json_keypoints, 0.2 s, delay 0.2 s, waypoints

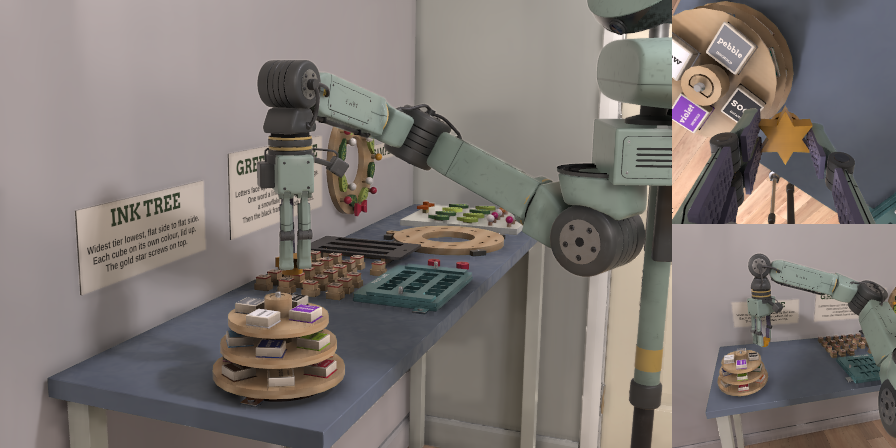R 682 131 169, 0 0 -100, 38 -92 0, 39. Camera 445 1316 450, 14 -97 -19, -99 -14 0
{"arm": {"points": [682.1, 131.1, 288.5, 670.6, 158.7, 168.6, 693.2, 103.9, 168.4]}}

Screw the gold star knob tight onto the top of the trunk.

{"arm": {"points": [683.5, 208.8, 300.0, 672.5, 223.6, 180.0, 695.0, 193.6, 180.1]}}
